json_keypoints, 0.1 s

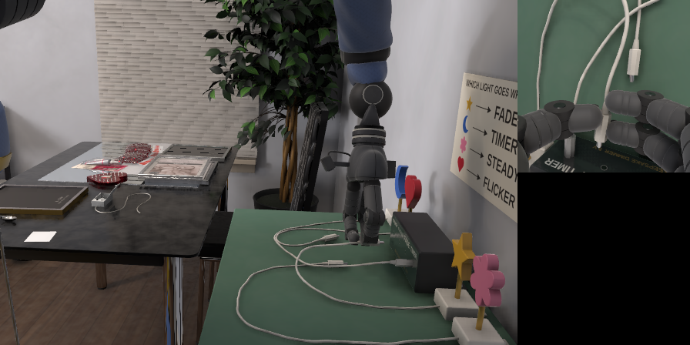R 239 -828 54, -33 -5 -94, 91 24 -33, 2, tips 0 -13 158, 15 11 160, -15 13 160. Camera -593 -825 402, 94 22 -26, 24 -97 3
{"arm": {"points": [278.6, -821.7, 166.6, 228.9, -830.3, 57.2, 249.1, -824.9, 49.8], "thumb": [0.0, -12.9, 157.8], "index": [15.2, 10.6, 159.9], "middle": [-15.2, 13.2, 160.0]}}

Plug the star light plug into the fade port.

{"arm": {"points": [289.9, -839.2, 150.2, 237.3, -849.8, 42.5, 255.2, -844.9, 35.1], "thumb": [0.0, -0.5, 150.3], "index": [15.2, -1.0, 153.6], "middle": [-15.2, 1.9, 154.3]}}
